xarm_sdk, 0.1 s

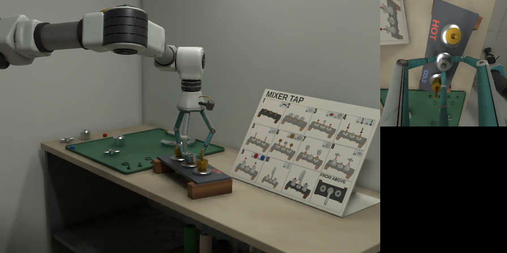R 359 -625 81, 0 0 -100, -54 84 0, 45, tips 0 -29 200, 25 15 199, -25 14 199. Base. Camera -1182 -1189 571, 91 34 -24, 35 -94 1
arm.set_servo_cartesian([359.1, -624.9, 80.6, 180.0, -0.3, -147.0])
arm.set_gripper_position(217)
arm.move_thumb(0.0, -28.9, 199.5)
arm.move_index(24.6, 14.5, 199.2)
arm.move_middle(-25.0, 14.2, 199.2)
base.move(0.0, 0.0, 0.0)

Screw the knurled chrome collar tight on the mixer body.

arm.set_servo_cartesian([359.4, -624.8, 81.1, 180.1, 0.2, -110.4])
arm.set_gripper_position(215)
arm.move_thumb(0.0, -28.9, 199.6)
arm.move_index(24.1, 14.1, 199.1)
arm.move_middle(-25.1, 14.2, 199.1)
base.move(0.0, -0.1, 0.0)
